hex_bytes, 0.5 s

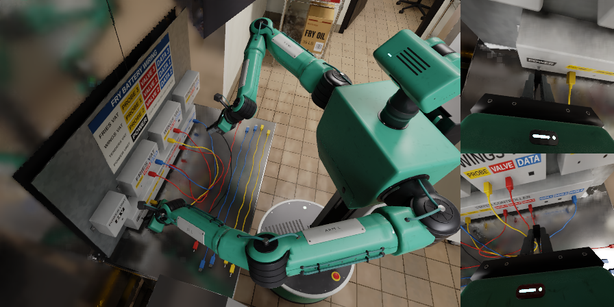R -33 838 768, -60 79 17, 28 0 96, 14. L -260 982 416, -58 80 18, 29 -1 96, 14. Base. Camera 1043, 4 79 61, 100 -5 0

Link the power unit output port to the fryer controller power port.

7FE8007FA800800800FFF87D803857800800800FFF7FD801803
